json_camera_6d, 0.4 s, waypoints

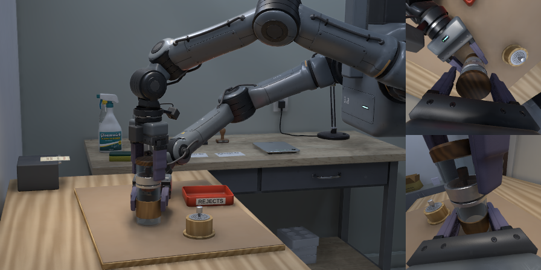R -130 164 1451, -2 36 -93, -100 -2 2, 60. L -129 87 1443, -2 98 18, 65 15 -75, 76. Base. Camera 1544, 1 -98 -19
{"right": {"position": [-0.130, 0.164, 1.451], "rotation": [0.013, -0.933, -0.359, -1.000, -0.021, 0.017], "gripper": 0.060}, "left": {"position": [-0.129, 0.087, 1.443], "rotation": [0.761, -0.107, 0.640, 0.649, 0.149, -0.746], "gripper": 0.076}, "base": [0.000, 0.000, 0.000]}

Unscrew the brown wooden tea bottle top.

{"right": {"position": [-0.130, 0.164, 1.452], "rotation": [0.012, -0.934, -0.357, -1.000, -0.019, 0.018], "gripper": 0.050}, "left": {"position": [-0.130, 0.087, 1.442], "rotation": [0.820, -0.095, 0.564, 0.572, 0.156, -0.806], "gripper": 0.076}, "base": [0.000, 0.000, 0.000]}
